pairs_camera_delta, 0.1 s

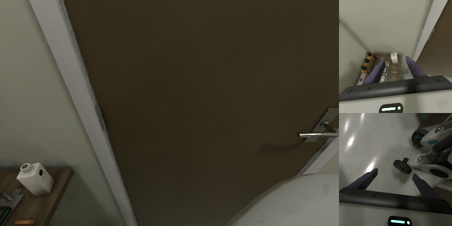R 377 740 493, -29 86 41, -87 -42 26, 128. L -389 98 260, -18 11 98, 97 -15 19, 76. Base. Head -37 38. Camera 1371, 0 -79 -61

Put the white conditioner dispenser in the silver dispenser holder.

R: position x=+0 y=+0 z=+0 rotation rx=+0.1 ry=+0.0 rz=+0.1 | L: position x=+1 y=+0 z=-2 rotation rx=+0.1 ry=-0.1 rz=+0.1 | base forward=+19 left=+0 turn_left=-0.1
